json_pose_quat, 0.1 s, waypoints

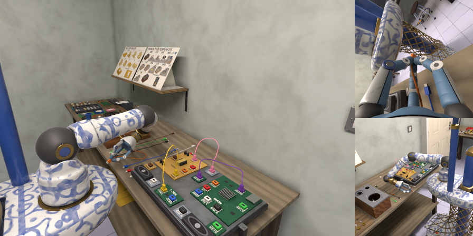R 299 260 58, -89 -29 -37, 35 11 -93, 0, tips 0 -9 146, 6 4 146, -7 3 146. Base. Camera 17 -637 588, 57 75 -33, 80 -60 2
{"arm": {"position": [0.299, 0.260, 0.058], "rotation": [0.332, -0.486, -0.668, 0.455], "gripper": 0.000, "thumb": [0.000, -0.009, 0.146], "index": [0.006, 0.004, 0.146], "middle": [-0.007, 0.003, 0.146]}, "base": [0.000, 0.000, 0.000]}

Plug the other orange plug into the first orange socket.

{"arm": {"position": [0.299, 0.260, 0.088], "rotation": [0.267, -0.524, -0.723, 0.363], "thumb": [0.000, -0.002, 0.142], "index": [0.005, 0.004, 0.145], "middle": [0.004, 0.004, 0.140]}}
